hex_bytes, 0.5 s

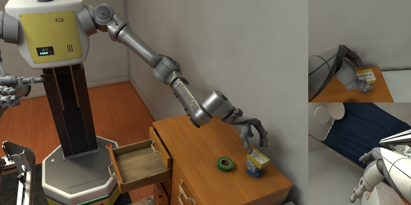R -385 351 630, 97 -16 -16, -17 -9 -98, 104, tips 9 -10 133, 25 112 135, 7 113 135, -11 113 131. L 374 610 639, 32 82 -48, -84 0 -54, 52, tips 13 -16 134, 26 -83 136, 7 -85 135, -11 -45 62. Camera 862, 0 55 84, 100 0 0

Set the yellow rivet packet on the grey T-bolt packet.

8008007FF8008008000008008008008008008008008008008008008006F78AC3798008008004077E686C801800787801801781801801803847
